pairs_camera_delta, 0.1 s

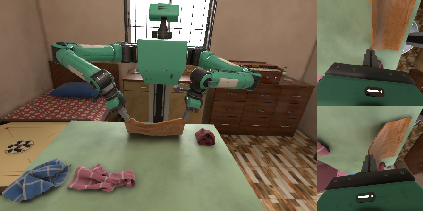R -147 59 804, 44 79 43, 0 -48 88, 3. L 124 64 810, -25 85 46, 0 -48 88, 2. Base. Camera 1320, 4 -91 -40

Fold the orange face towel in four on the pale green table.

R: position x=-1 y=+24 z=-12 rotation rx=-2.9 ry=-0.1 rz=-0.1 grip=-3 | L: position x=-1 y=+24 z=-12 rotation rx=-3.5 ry=-0.1 rz=-0.1 grip=-2 | base forward=+0 left=+0 turn_left=+0.0
